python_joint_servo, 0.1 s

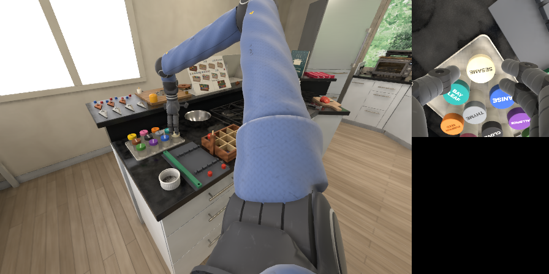R joints -28 130 4 93 -57 33 -7, 690 -708 91, 0 0 -100, -53 85 0, 57, tips 0 -40 176, 15 39 178, -15 39 178. Torso joints 625. Base. Head -59 31. Camera 102 -85 543, 44 -73 -52, -86 -52 0
arm.servo_j([-0.491, 2.269, 0.068, 1.624, -0.999, 0.568, -0.129])
arm.gripper.move(0.057)
arm.move_thumb(0.000, -0.040, 0.176)
arm.move_index(0.015, 0.039, 0.178)
arm.move_middle(-0.015, 0.039, 0.178)
torso.move(0.625)
base.move(0.000, 0.000, 0.000)
head.move(-1.027, 0.544)

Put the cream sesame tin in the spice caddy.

arm.servo_j([-0.505, 2.266, 0.075, 1.619, -0.987, 0.565, -0.125])
arm.move_middle(-0.015, 0.040, 0.178)
